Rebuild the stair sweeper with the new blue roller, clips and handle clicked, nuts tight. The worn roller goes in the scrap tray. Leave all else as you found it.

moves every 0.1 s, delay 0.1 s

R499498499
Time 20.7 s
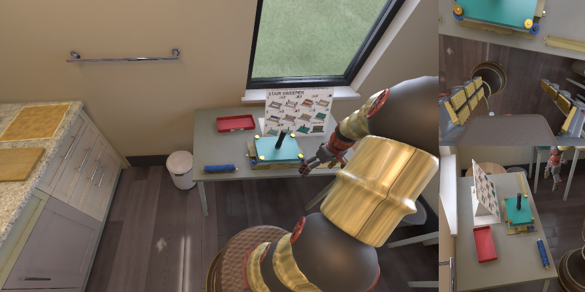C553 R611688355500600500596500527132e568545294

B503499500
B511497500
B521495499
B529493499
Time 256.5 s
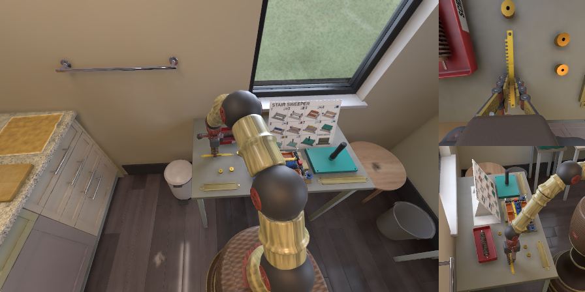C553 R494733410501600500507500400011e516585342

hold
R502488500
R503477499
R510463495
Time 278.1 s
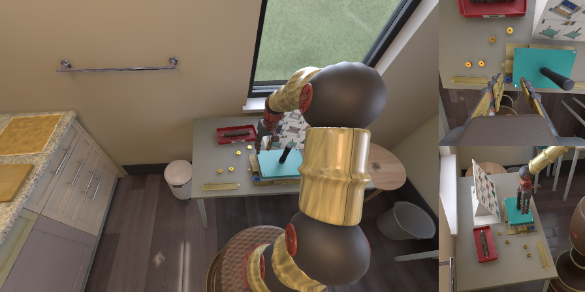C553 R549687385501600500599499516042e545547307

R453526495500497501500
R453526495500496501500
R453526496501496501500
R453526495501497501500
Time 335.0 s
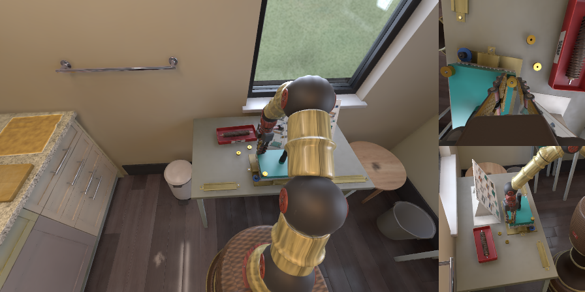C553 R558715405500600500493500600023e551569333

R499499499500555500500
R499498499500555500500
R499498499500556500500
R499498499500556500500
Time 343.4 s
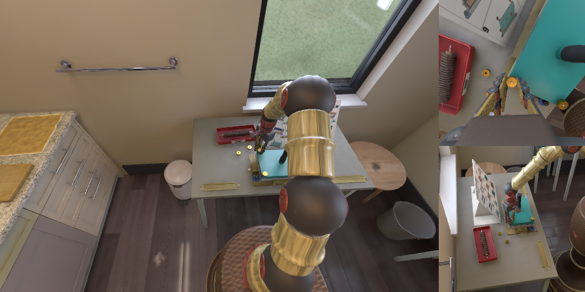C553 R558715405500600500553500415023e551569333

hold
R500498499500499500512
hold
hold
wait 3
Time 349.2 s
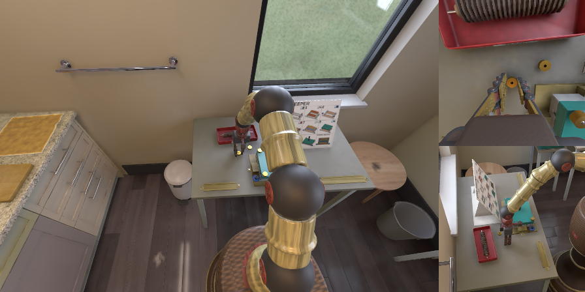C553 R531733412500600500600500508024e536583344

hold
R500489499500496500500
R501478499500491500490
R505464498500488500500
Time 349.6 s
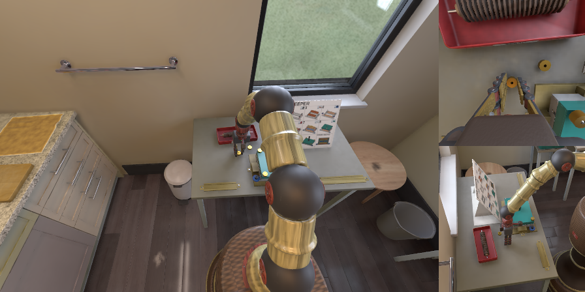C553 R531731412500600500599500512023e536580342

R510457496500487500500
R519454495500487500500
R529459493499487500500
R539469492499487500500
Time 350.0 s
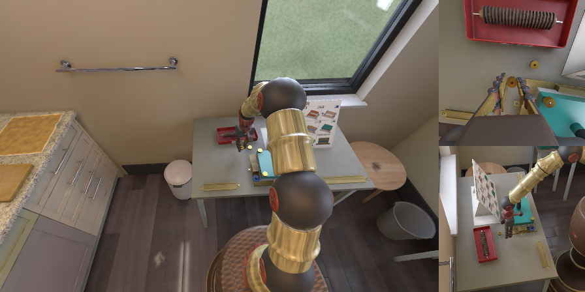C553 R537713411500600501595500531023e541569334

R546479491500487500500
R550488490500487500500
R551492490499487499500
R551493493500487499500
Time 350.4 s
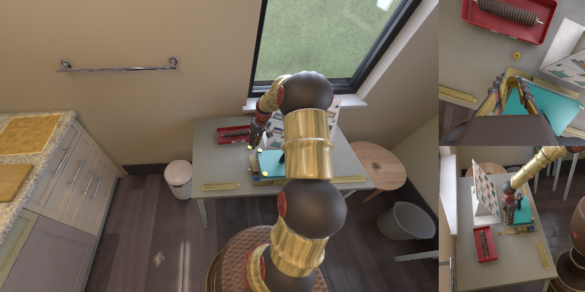C553 R556706408499600500587501549023e551564330

R551493495500487499500
R551494496500487499500
R551494498500486499500
R551493501500486499500
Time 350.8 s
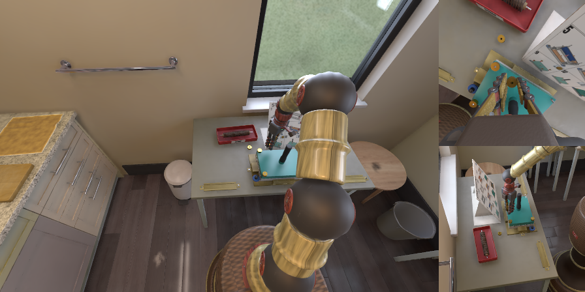C553 R578704406499600500576501566023e561565329

R550493502500487499500
R549494503500487499500
R546495504501487499500
R539497503501487499500
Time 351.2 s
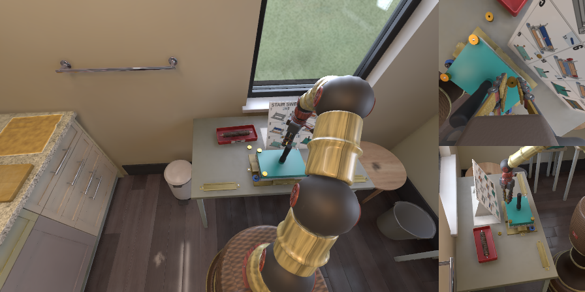C553 R600702407499600500561501580023e572568330

R530501501500487499500
R518504501500487499500
R508506500500488499500
R502503499501492499500
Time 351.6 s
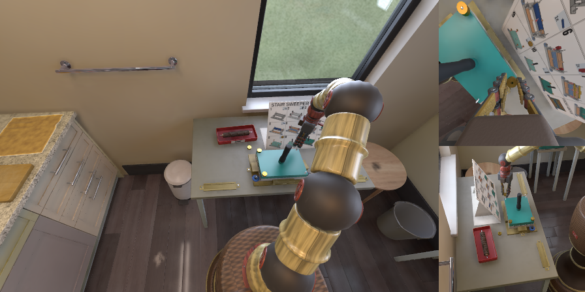C553 R611704409499600500544501590023e576572331

hold
hold
hold
hold
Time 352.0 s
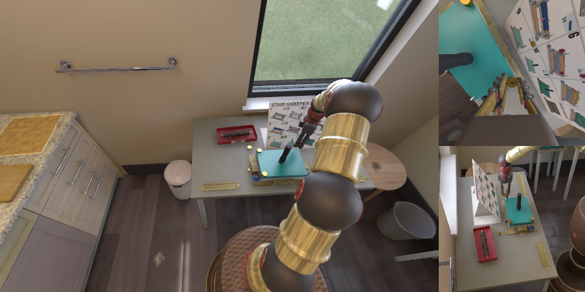C553 R611704409500600500539500592023e576572331

hold
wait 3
R498497499
hold
hold
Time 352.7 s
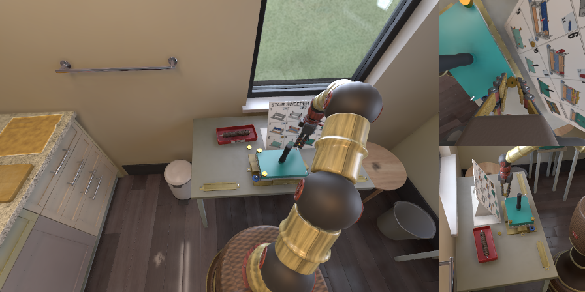C553 R611704409500600500540500592023e576572331

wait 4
R500499498
R500501498
R501503498
R501503498
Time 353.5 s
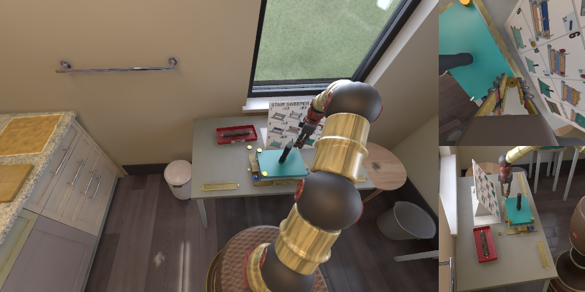C553 R611705409499600500540500592023e576572332

R501503497
R501503497
R502503497
R502503498
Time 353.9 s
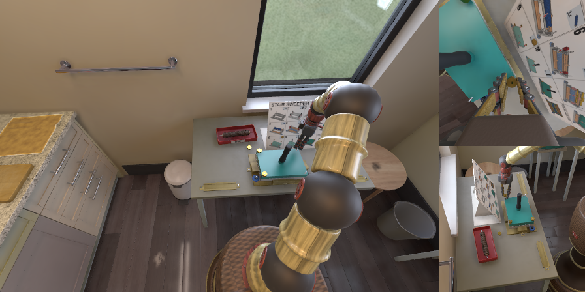C553 R612707408499600500540500592023e577573332

R501504498
R500504498
R499503498
R499503499
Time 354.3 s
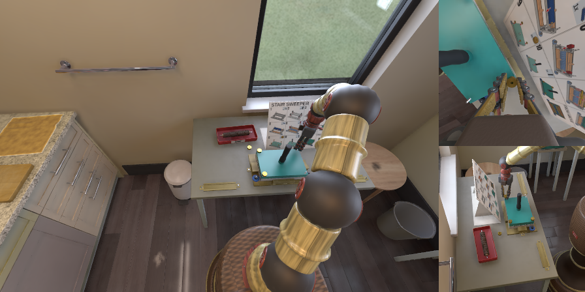C553 R613710408499600500540500592023e578575333

R499503499
R500503499
R500503499
R499504498
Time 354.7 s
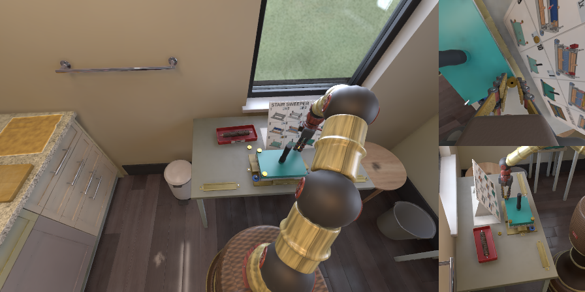C553 R613712408499600500540500592023e578576333

R499504498
R499503499
R499503499
R499503499
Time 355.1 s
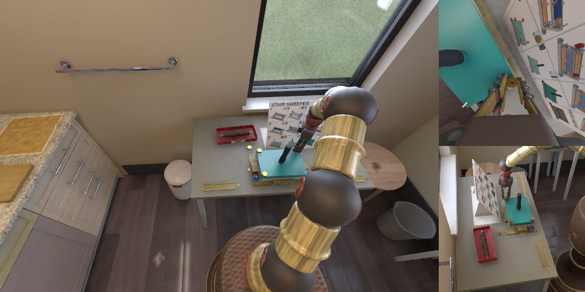C553 R613715408499600500540500592023e578577334

R499498499
hold
hold
hold
hold
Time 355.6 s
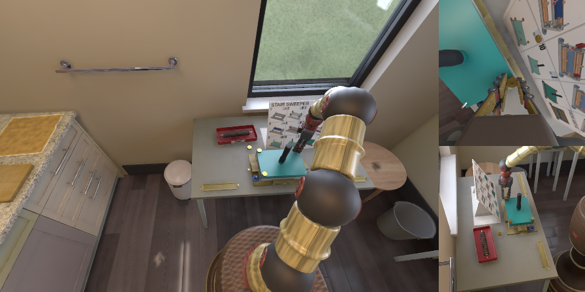C553 R613715408500600500540500592023e578577334

hold
R499498499500517500500
R499498499500534500500
R499499498500544500500
R499498498500548500500
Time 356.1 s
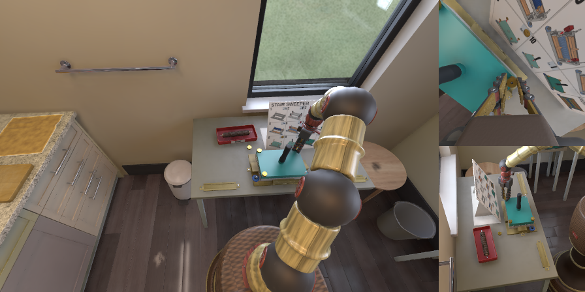C553 R613715408500600500574500568023e578577334

R499499498500550500500
R499499498500551500500
R499498498500551500500
R499498498500551500500
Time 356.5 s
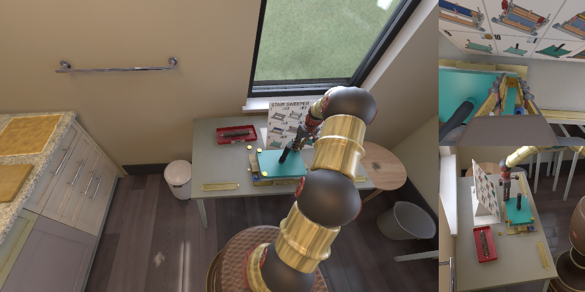C553 R613715408500600500600500499023e578577334

R499498498500551500500
R499498498500551500500
R499498498501551500500
R499498498501551500500
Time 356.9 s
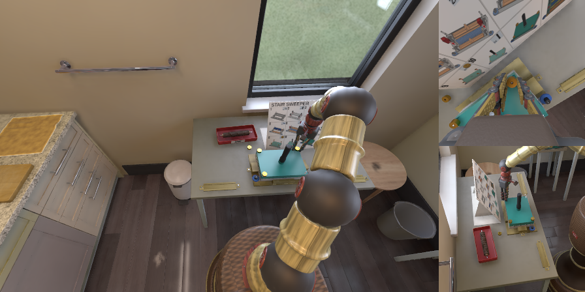C553 R613715408500600500572500430023e578577334

R498498498500551500500
R498498499500551500500
R498498499501551500500
R499498498501551500500
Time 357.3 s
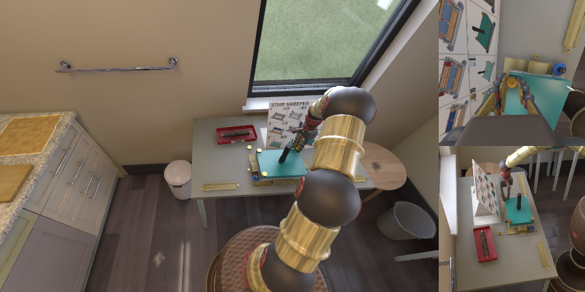C553 R613715408501600500503500400023e578577334

R499498498500551500500
R499498498501551500500
R499498499501551500500
R499498499501551500500
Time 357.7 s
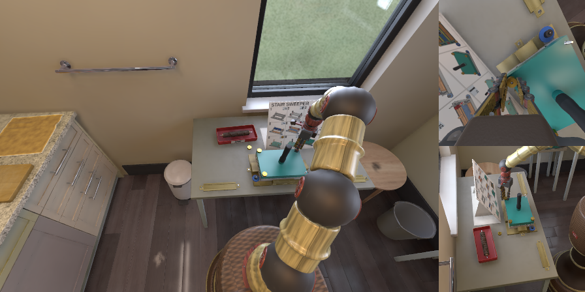C553 R613715408501600500433500426023e578577334

R499498499501551500500
R499498499500551500510
R499498499500551500500
R499498499501548500500
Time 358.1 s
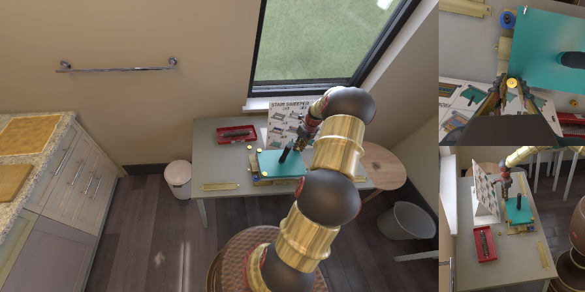C553 R613715408500600499400500492024e578578335

R499498499501530500500
R499498499500507500500
R500498499500479500500
R500498499500456500500
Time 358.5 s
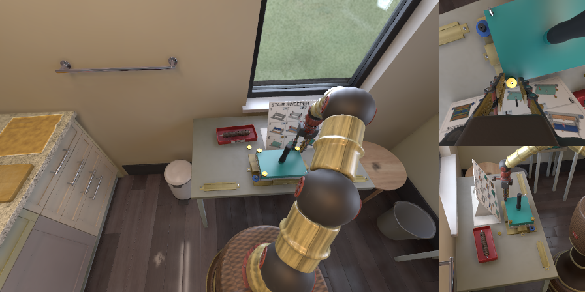C553 R613715408500600499400500505033e578578335

R499498498500446500500
R499498498500445500500
R499498499500445500500
R500498499500445500500
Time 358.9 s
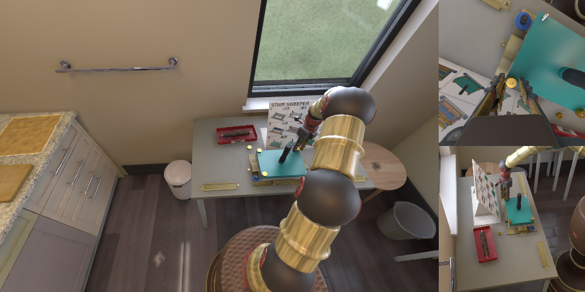C553 R613715408500600500427500431033e578577335

R500498499500444500500
R500498499500444500500
R499498499500445500500
R499498498500445500500
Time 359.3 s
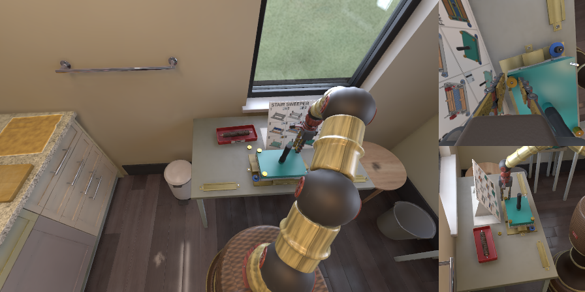C553 R613715408500600500502500400033e578577334

R499498498500445500500
R500498499500445500500
R500498499500445500500
R499498499500444500500
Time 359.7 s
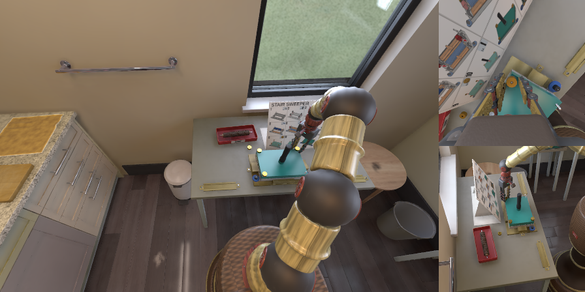C553 R613715408500600500575500434033e578577334

R499498499500444500500
R499498499500445500500
R499498499500445500500
R499498499500445500500
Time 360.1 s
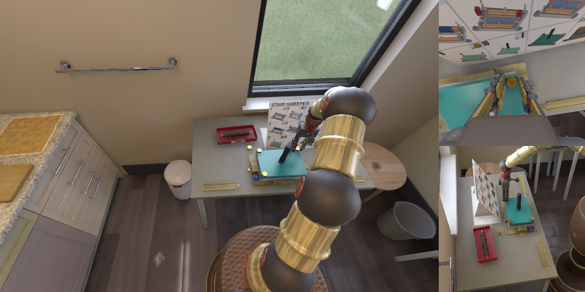C553 R613715408500600500599500510033e578577334

R500498498500445500500
R500498498500444500500
R499498499500444500500
R499498499500445500500
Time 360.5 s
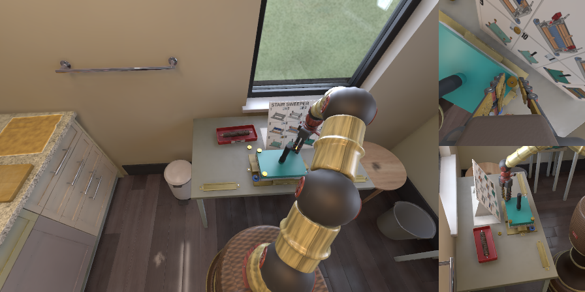C553 R613715408499600500559501581033e578578335

R499498499500445500500
R499498499500445500500
R499498499500445500500
R499498498501445500487
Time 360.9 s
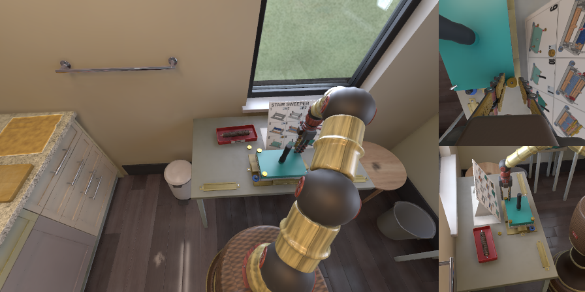C553 R613715408500600499481501598033e578578335

R500498498501444500500
R500498498500448500500
R499498499500468500500
R499498499500489500500
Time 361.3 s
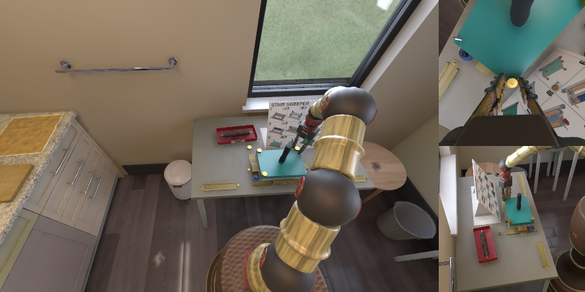C553 R613715408500600500423500564028e578578335

R499498499500498500500
R500498499500500500493
hold
hold
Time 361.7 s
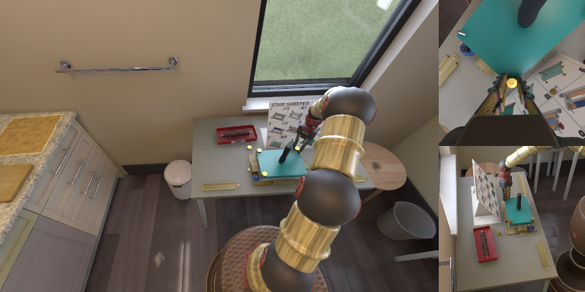C553 R613715408500600499422500563023e579578335

R499498499500523500500
R499498499500546500500
R499498499500555500500
R500498499500555500500
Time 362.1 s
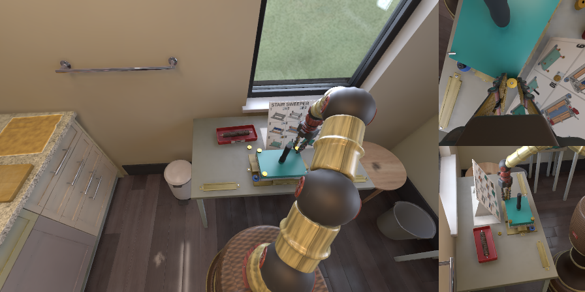C553 R613715408499600500465500594023e578578335

R500498498500555500500
R500498498500555500500
R500498498500556500500
R499498499500556500500
